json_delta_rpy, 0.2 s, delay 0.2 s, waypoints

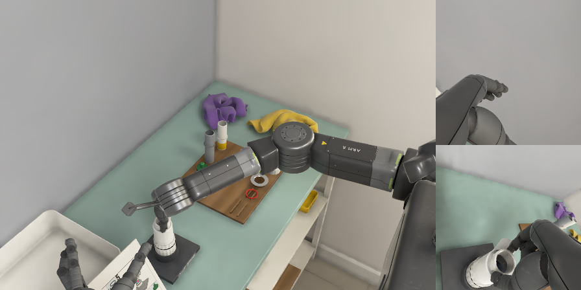R 612 -55 155, -1 0 -100, 69 -72 -1, 20, tips 21 23 124, 14 70 125, 6 45 62, -10 43 56, -22 42 51. L 484 281 520, 42 -89 17, -90 -43 -1, 96, tips 15 12 123, 21 -106 124, 4 -106 125, -13 -107 122, -28 -104 102. Base. Camera 139 614 1142, 32 -68 -66, -90 -44 2

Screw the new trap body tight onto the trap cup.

{"right": {"position": {"x": -0.3, "y": -0.2, "z": 0.8}, "rotation": {"roll": -0.2, "pitch": -0.2, "yaw": -14.2}, "grip": 0.05, "thumb": {"thumb_x": -1.1, "thumb_y": 32.0, "thumb_z": -11.0}, "index": {"index_x": 5.0, "index_y": -30.2, "index_z": -11.0}, "middle": {"middle_x": 0.0, "middle_y": 0.0, "middle_z": -0.1}, "ring": {"ring_x": -0.1, "ring_y": 0.2, "ring_z": -0.2}, "little": {"little_x": 0.5, "little_y": -0.8, "little_z": 0.4}}, "left": {"position": {"x": 0.0, "y": 0.4, "z": -0.1}, "rotation": {"roll": 0.0, "pitch": -0.2, "yaw": 0.0}}}
